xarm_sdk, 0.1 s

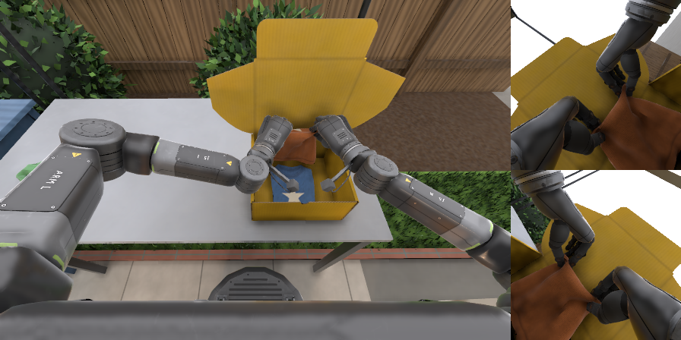R 522 -184 188, 76 14 -64, 52 47 72, 2, tips 17 37 125, 21 55 127, 2 52 128, -13 47 122, -28 49 109. L 522 -79 187, 76 -14 -64, -52 47 -71, 2, tips 17 -36 125, 22 -54 127, 6 -52 128, -13 -47 122, -28 -49 109. Base. Head 0 54. Camera 73 -2 629, 57 0 -82, 0 -100 0
right.set_servo_cartesian([522.3, -183.6, 188.1, 131.6, 16.2, 114.6])
right.set_gripper_position(17)
right.move_thumb(16.7, 36.6, 124.8)
right.move_index(21.4, 54.8, 126.9)
right.move_middle(2.4, 52.3, 127.5)
right.move_ring(-12.6, 47.1, 121.8)
right.move_little(-27.7, 48.8, 109.0)
left.set_servo_cartesian([521.7, -78.8, 187.0, -131.8, 16.6, -114.4])
left.set_gripper_position(18)
left.move_thumb(16.8, -35.8, 124.7)
left.move_index(21.7, -53.8, 126.7)
left.move_middle(6.4, -52.1, 128.0)
left.move_ring(-12.6, -47.4, 121.5)
left.move_little(-27.9, -49.2, 109.1)
base.move(0.0, 0.0, 0.0)
head.move(0.1, 54.4)

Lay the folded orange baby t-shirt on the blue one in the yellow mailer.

right.set_servo_cartesian([521.6, -184.5, 175.3, 129.3, 17.2, 114.0])
right.set_gripper_position(0)
right.move_thumb(19.3, 71.0, 107.9)
right.move_index(18.9, 30.2, 117.0)
right.move_middle(4.9, 38.9, 120.5)
right.move_ring(-12.6, 47.0, 121.8)
right.move_little(-27.5, 49.1, 108.7)
left.set_servo_cartesian([522.0, -78.7, 174.4, -129.5, 17.6, -113.8])
left.set_gripper_position(0)
left.move_thumb(19.1, -69.6, 108.9)
left.move_index(18.4, -31.0, 116.1)
left.move_middle(4.9, -37.2, 119.9)
left.move_ring(-12.6, -47.2, 121.5)
base.move(0.0, -0.1, 0.0)
head.move(0.1, 54.3)
